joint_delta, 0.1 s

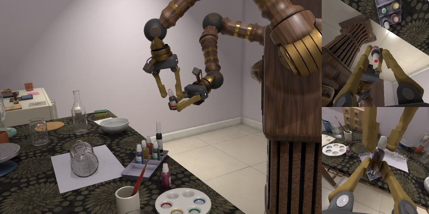R joints 112 5 46 121 161 -50 -43, 421 128 178, 51 81 -30, 84 -54 -1, 23. L joints 151 -18 -6 103 -145 60 -110, 432 145 231, -13 -19 -97, 99 -3 -13, 36. Torso joints 338. Camera 148 1036 418, 33 -91 -25, -94 -33 -6

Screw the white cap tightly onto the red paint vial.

R500500500500499500500477 L479492464484542548812500
